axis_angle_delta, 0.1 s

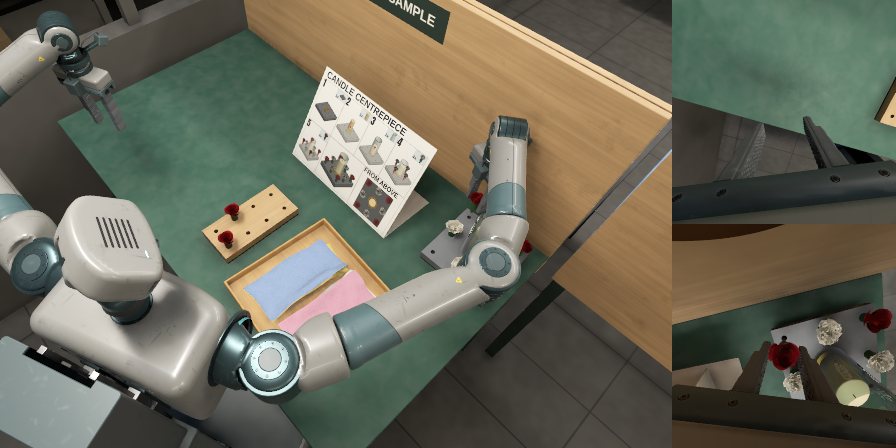R 720 -499 110, 0 0 -100, -73 -68 0, 43. L 487 472 239, 0 0 -100, 0 -100 0, 61. Base. Camera -76 -408 1078, 50 20 -84, 39 -92 1

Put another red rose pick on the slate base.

right position: 0.0 0.0 -0.7; gripper: 4.1
left position: 0.0 0.0 0.0
base: 0.0 0.0 0.0
